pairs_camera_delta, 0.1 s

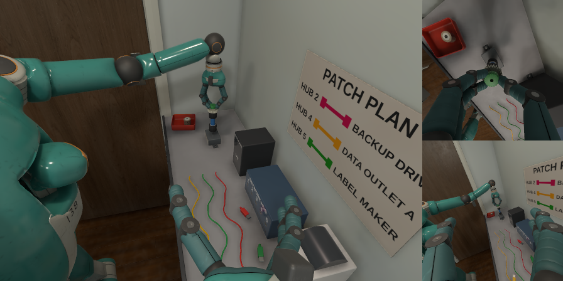R 30 80 295, -4 -56 83, 97 18 17, 126, tips 0 -75 146, 12 74 147, -12 74 147. L 9 -145 945, -1 77 63, 94 22 -25, 16, tips 0 17 145, 12 -16 147, -12 -16 146. Base. Camera 1411, 0 -79 -62

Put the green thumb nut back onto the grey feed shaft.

R: position x=+0 y=+0 z=+0 | L: position x=+0 y=+2 z=+1 rotation rx=+0.3 ry=+8.4 rz=+7.1 grip=-15 thumb thumb_x=+0 thumb_y=-21 thumb_z=-9 index index_x=+0 index_y=+18 index_z=-7 middle middle_x=+0 middle_y=+16 middle_z=-6 | base forward=+0 left=+0 turn_left=+0.0
